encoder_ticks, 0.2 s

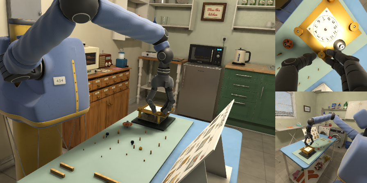R joints 121 8 -105 101 -74 28 132, 670 142 108, 0 0 -100, 63 78 0, 27, tips 0 -25 176, 15 24 178, -15 24 178. Torso joints 455. Base. Camera 1141 -782 472, -53 81 -26, 82 57 8
3429,2135,855,3197,1211,2370,3554,27,0,-25,176,15,24,178,-15,24,178,455,0,0,2048

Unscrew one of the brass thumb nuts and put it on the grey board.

3407,2135,880,3192,1178,2355,3825,18,0,-21,176,15,19,178,-15,19,178,455,0,0,2048
